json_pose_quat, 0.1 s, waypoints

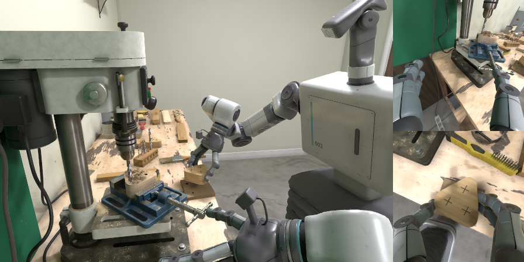R 515 -189 920, 51 15 -85, 29 -96 0, 70, tips 0 -48 146, 12 40 147, -12 39 147. L 662 238 1034, 66 -67 -34, -71 -70 0, 126, tips 0 75 145, 12 -74 147, -12 -74 147. Camera 760 565 1338, -28 -90 -32, -95 30 -1
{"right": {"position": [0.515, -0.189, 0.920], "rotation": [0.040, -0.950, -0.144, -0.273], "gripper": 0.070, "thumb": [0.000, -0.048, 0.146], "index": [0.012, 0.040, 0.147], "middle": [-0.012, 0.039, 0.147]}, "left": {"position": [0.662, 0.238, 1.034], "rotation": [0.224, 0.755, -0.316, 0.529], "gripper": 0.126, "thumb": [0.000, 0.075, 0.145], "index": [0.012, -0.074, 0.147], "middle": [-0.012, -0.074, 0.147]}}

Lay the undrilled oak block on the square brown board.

{"right": {"position": [0.513, -0.182, 0.906], "rotation": [0.042, -0.950, -0.144, -0.273], "gripper": 0.055, "thumb": [0.000, -0.034, 0.145], "index": [0.012, 0.028, 0.146], "middle": [-0.012, 0.028, 0.146]}, "left": {"position": [0.666, 0.233, 1.028], "rotation": [0.220, 0.756, -0.315, 0.530]}}
